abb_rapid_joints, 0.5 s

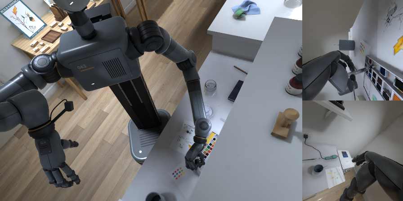R joints 76 69 -42 116 -107 94 -121, 494 -107 1258, 0 0 -100, 100 0 0, 96, tips 17 -13 122, 29 106 123, 6 107 125, -18 107 121. L joints -15 33 -16 82 -57 22 21, 500 281 794, 74 13 -66, -30 94 -15, 1, tips 18 -33 108, 25 -57 109, 6 -44 69, -13 -41 62. Torso joints 756. Base. Camera 710 230 1796, -56 -9 -82, 17 96 -22
T_ROB_R: MoveAbsJ [75.6,69.5,-41.7,116.0,-106.6,94.0,-120.8], vmax, fine, tool0;
T_ROB_R: g_MoveTo 96.0;
T_ROB_R: Set_thumb [16.8,-12.7,121.9];
T_ROB_R: Set_index [29.1,106.0,123.5];
T_ROB_R: Set_middle [5.6,107.0,124.6];
T_ROB_R: Set_ring [-18.0,106.8,121.1];
T_ROB_L: MoveAbsJ [-14.9,33.0,-16.0,82.3,-57.0,22.5,21.0], vmax, fine, tool0;
T_ROB_L: g_MoveTo 0.7;
T_ROB_L: Set_thumb [17.7,-33.4,107.8];
T_ROB_L: Set_index [24.9,-57.5,108.9];
T_ROB_L: Set_middle [5.6,-43.7,69.4];
T_ROB_L: Set_ring [-13.3,-41.2,61.6];
Set_torso [755.7];
Set_base [0.0,0.0,0.0];

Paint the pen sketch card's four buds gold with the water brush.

T_ROB_L: MoveAbsJ [-14.8,32.6,-15.8,81.7,-56.7,22.8,20.3], vmax, fine, tool0;
T_ROB_L: g_MoveTo 0.3;
T_ROB_L: Set_thumb [19.0,-35.8,106.7];
T_ROB_L: Set_index [25.0,-55.4,108.0];
T_ROB_L: Set_middle [5.6,-43.7,70.1];
T_ROB_L: Set_ring [-13.2,-41.3,61.9];
Set_base [-0.1,0.1,0.0];
